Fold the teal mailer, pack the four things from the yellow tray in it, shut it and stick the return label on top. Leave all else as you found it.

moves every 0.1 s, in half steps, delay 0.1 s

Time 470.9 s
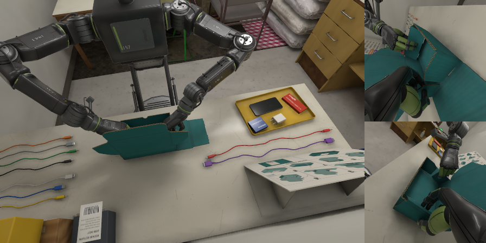C558 R424671342502599490599499512028t515527624i523570625m506571625r490541563l479540557e342590376 L480675342509585447598500518000t517458604i518443609m506455563r490457556l478458551e553620420

R490508499503500497500
R484510498505498489500
R482510497503498488500
R484508498503500490500
R488506499502500492500
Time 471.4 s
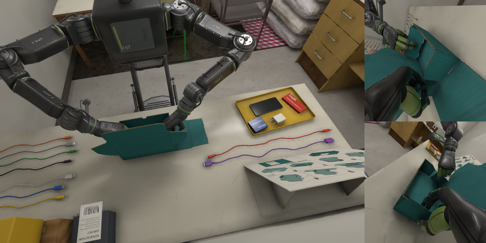C558 R423672341511599492599491513028t515527624i524570625m506571625r490541563l479540557e337596378 L480675342509585447598500517000t517458604i519443609m506455563r490457556l478458551e553620420

R490506499m500497499
hold
hold
R499498502500500500500 L498498501500500500500
hold
Rt500503499i500494499m500495499 L500498500
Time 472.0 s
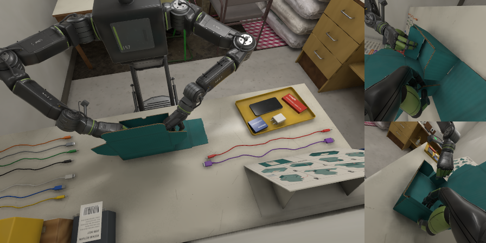C558 R423672341513599492598488513028t515527624i523570625m506570625r490541563l479540557e336597378 L479675342509585447599501517000t517458604i519443609m506455563r490457556l478458551e553620420

R496500501
hold
Rt500503499i499495499
Rt500504499i499494499m500496499
R494502500t501505499m500495499r500500499
